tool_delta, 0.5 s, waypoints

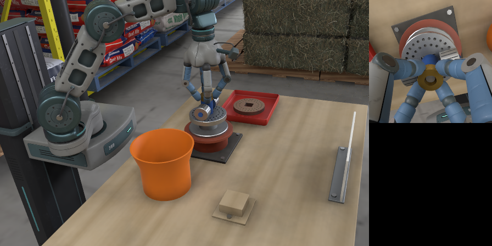R 27 437 945, 0 100 0, -100 0 -5, 26, tips 0 -23 156, 23 0 157, 0 22 158, -22 0 157. Base. Camera 605, -4 48 87, 100 8 0

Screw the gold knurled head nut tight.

R500500499500499572484t500528483i457500469m501457469r539500472 B500500500
